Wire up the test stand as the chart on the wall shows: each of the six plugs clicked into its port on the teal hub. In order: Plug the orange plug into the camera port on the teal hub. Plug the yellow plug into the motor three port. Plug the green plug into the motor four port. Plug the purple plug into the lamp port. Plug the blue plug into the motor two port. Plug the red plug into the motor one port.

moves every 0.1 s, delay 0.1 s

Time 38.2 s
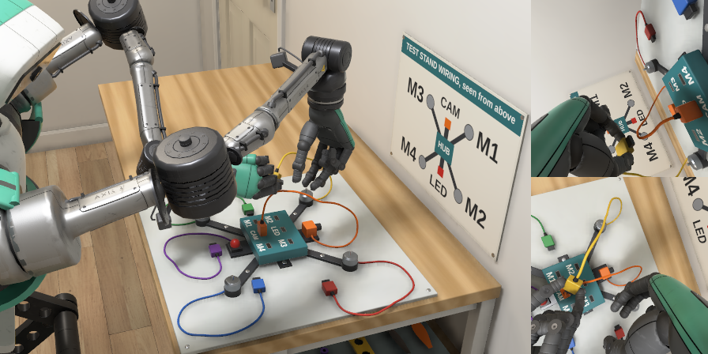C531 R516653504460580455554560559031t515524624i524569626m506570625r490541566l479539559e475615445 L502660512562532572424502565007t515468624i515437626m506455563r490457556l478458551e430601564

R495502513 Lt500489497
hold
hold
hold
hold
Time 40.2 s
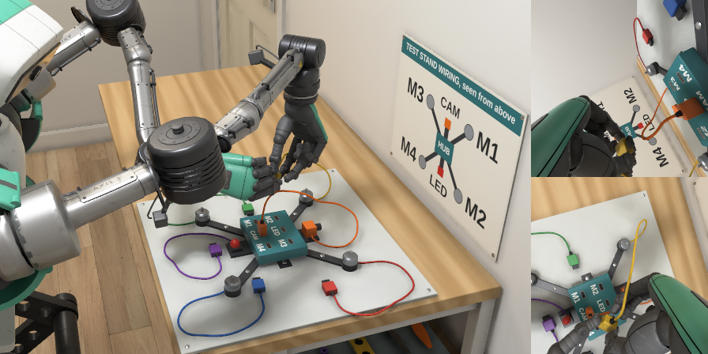C531 R505657515458577452549564559024t515528624i524566625m506567626r490540566l478539560e473616452 L501659512564529571426500567007t515468624i515437626m506455563r490457556l478458551e430600564

R496503498499499501500
hold
R500500500
hold
hold
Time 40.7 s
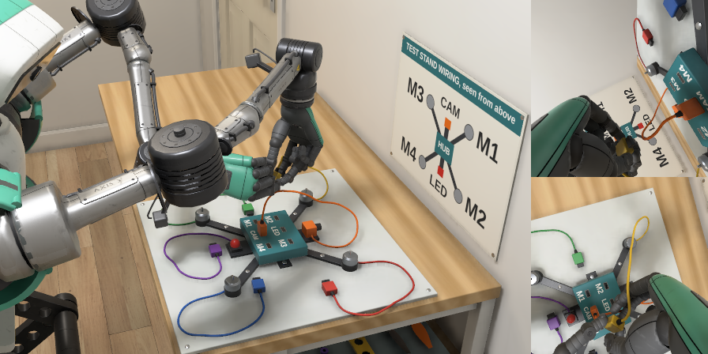C531 R504658515458576451548565559024t515527625i524566625m506566626r490540566l478539560e473616451 L501659512564529571426500567007t515468624i515437626m506455563r490457556l478458551e430600564

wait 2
R500500500t500506500i500496501m500494500
R500501500
Ri500495500m500494500
Rt500505500i500493500m500494500
Rt500505500i500493500m500494500
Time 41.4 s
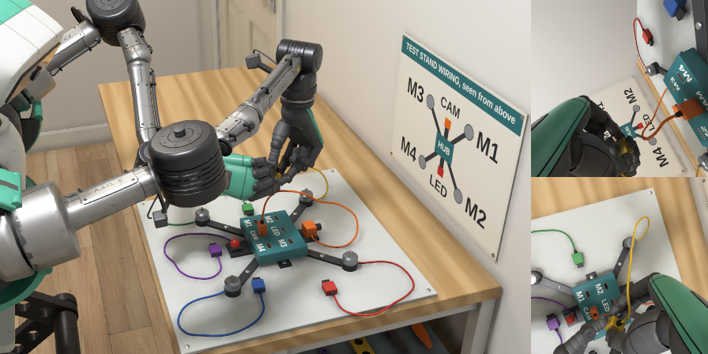C531 R504658515458576451548565559013t515533625i524562626m506560626r490540566l478539560e473617451 L501659512564529571426500567007t515468624i515437626m506455563r490457556l478458551e430600564

Rt500500499i500493499m500499499
Rt500504499i500496499m500497499
Rt501510497i499494498m500494497r500500499l501500499
Rt501515496i498493497m500492497r500500497l501500497
Rt501517495i498492497m500491496
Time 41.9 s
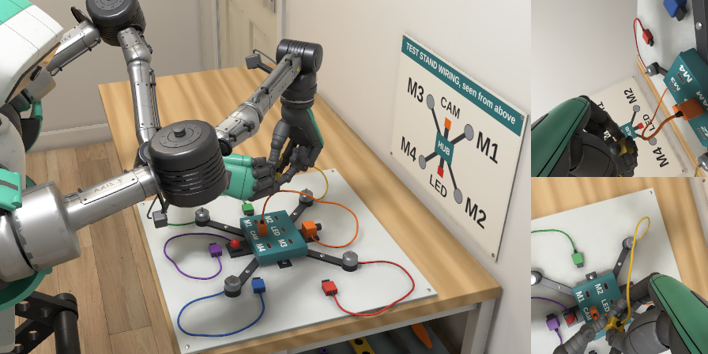C531 R504658515458576451548565559009t515534625i524557626m506557626r490540565l479539559e473617451 L501659512565529571426500567007t514468624i515437626m506455563r490457556l478458551e430600564

Rt502519494i498491497m499490496r500500497l501500497 Lt501492498i501509498
Rt502522492i498489496m499489495r500500497l501500497 Lt500497499i500503499
Rt502522492i498488496m499488495r500500497 Lt500501500i500499500
Rt502522492r500500497l500500498 L499500499t500501500i500499500
Rr500500497l500500498 Lt500502500i500498500
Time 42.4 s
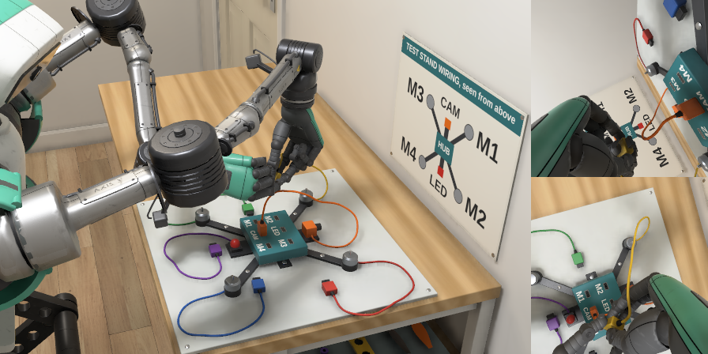C531 R504658515458576451548565559008t515534625i524557626m507557626r490540561l479539555e473616451 L501659512564529571426500567009t514470624i515435626m506455563r490457556l478458551e430600563

Lt500502500i500498500
Rt502523492m498488494r500501497l500501498 L500499500t501506500i500495500m500500502r500501501l500501501
Lt501505500i500496499r500501502l500500503
Lm500501507r500502506l500501504
Lt500501500m500500506r500501504l501503504
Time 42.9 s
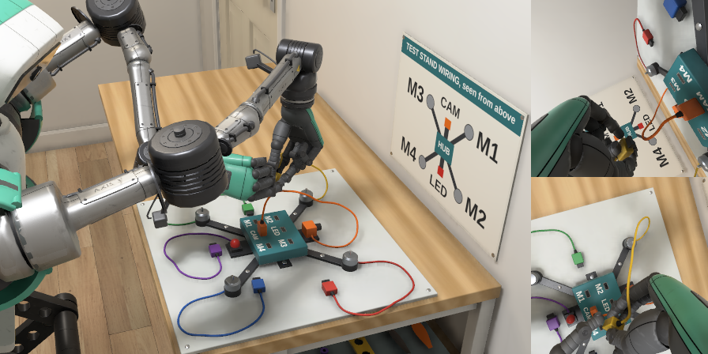C531 R504658515458576451548565559008t515534625i524557626m506557626r491541557l479540552e473616451 L501659512565529571426500567017t515475624i515431625m506456566r490459559l478459554e430600563

Rr499501499l500501499 Lm500500506r501503504l501502505
L497499497i500501500m500500502r501502503
L493497493m500500502r500501503
Rr500502499 L488494487m500500502l501500502
L484490483499500500500
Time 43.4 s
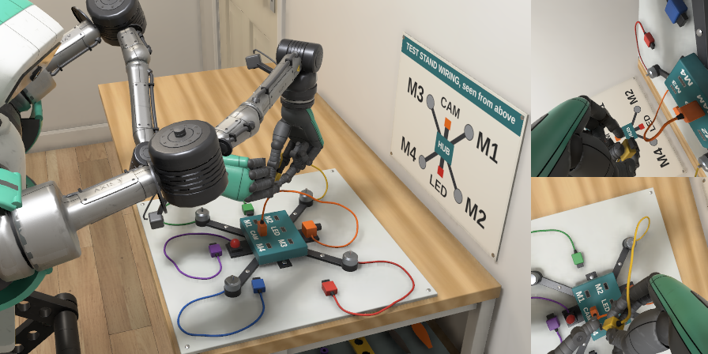C531 R504658515458576451548565559008t515534625i524557626m506557626r490542556l478541551e473617451 L498658509565529571426500568017t515476624i515431625m507456572r490461564l479461559e431599562

L487483488497497500500m500500502r500499501
L492476498494494501500r500499501
L493474509491491502500r500499501
L491476517489489503500m500500501
L490481522488488503500
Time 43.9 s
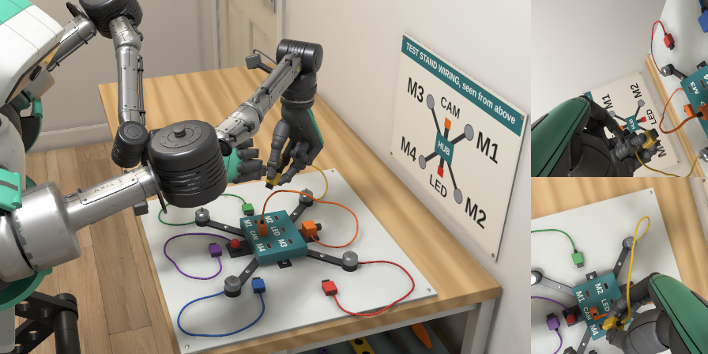C531 R504658515458576451548565559008t515534625i524557626m506557626r490543556l478541551e473617451 L492647510555540573418506558017t515476624i515431625m507456574r490460566l479461560e426595565

R500499501500500499500 L490485525488487503500
R504499503502503497500 L490489527488487503500
R508500504504505494500 L490493528488488503500
R511502498505507492500 L490496529488488503500
R512504491506509490500 L491498530488487503500
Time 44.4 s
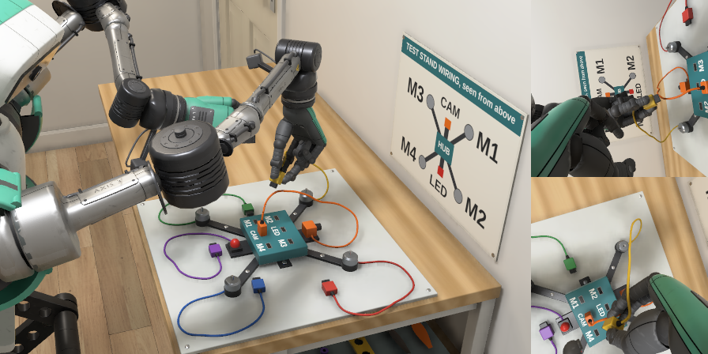C531 R507659516461581457557558558008t515534625i524557626m506557626r490543556l478541551e475616448 L486642525535560572407512535017t515476624i515431625m507456574r490460566l479461560e416597576

R509506484507510489500 L492499530488487503500
R505508480508511489500e511495453 L493501530488487503500
R503510479508510489500e508496455 L493503530488488503500
R501512481507510489500 L494505530488488503500
R500515485507510489500 L496509530488488503500
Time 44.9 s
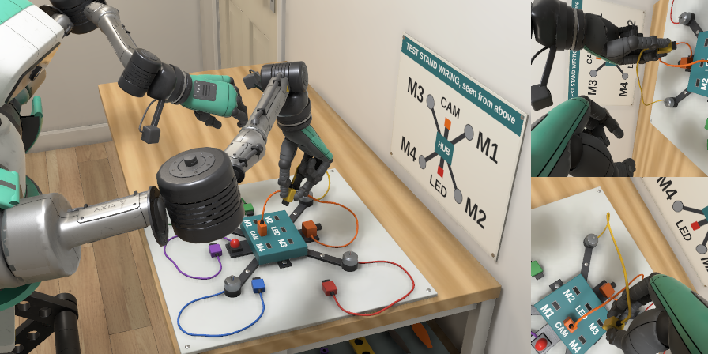C531 R511664506473593476579536550008t515534625i524557626m506557626r490543556l478541551e480615425 L481644541515578561401512510017t515476624i515431625m507456574r490460566l479461560e405603587

R499517488507510489500 L499512530488488503500
R499519492507510489500 L502515528488487503500
R499520495507510489500 L504518524489488503500
R498519497507510490500 L506520520489489503500
R498517498506509490500 L507519517489489503500
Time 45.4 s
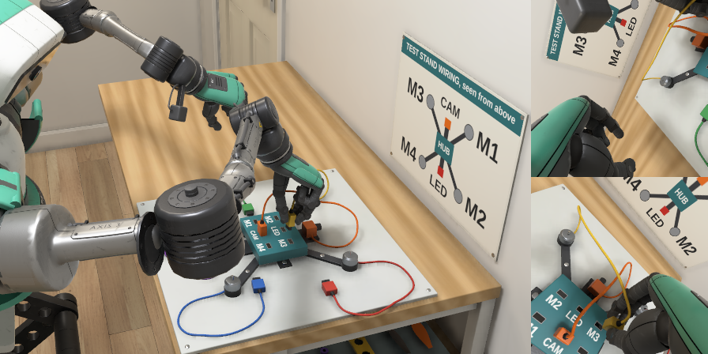C531 R511675503490599492592512536008t515534625i524557626m506557626r490543556l478541551e480618413 L482654554498590543401505485017t515476624i515431625m507456574r490460566l479461560e400610592

R498512499505507492500 L506516512491491502500
R498508499504506494500 L505512507494493501500
R499504499503503496500 L503506503497496500500
L501502501499499500500
hold
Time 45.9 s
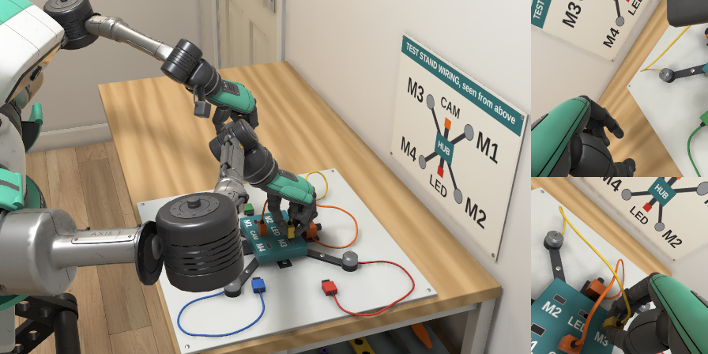C531 R511679503500600499596501529008t515534625i524557626m506557626r490543556l478541551e480620411 L484660558492594533403500474017t515476624i515431625m507456574r490460566l479461560e400613592

hold
R500500500501500500500
R501501499
R501503499501500499500
R500504500
R500504500
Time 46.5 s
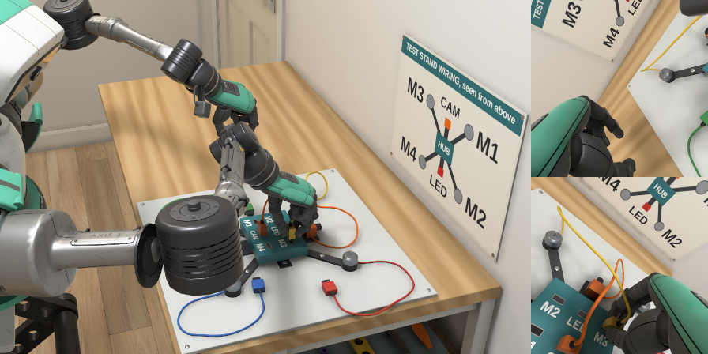C531 R511680503501600500596500529008t515534625i524557626m506557626r490543556l478541551e480621411 L484660558492594533403501475017t515476624i515431625m507456574r490460566l479461560e400613592

R500504500
R500505500e500499501
R500506500e500499501
hold
hold
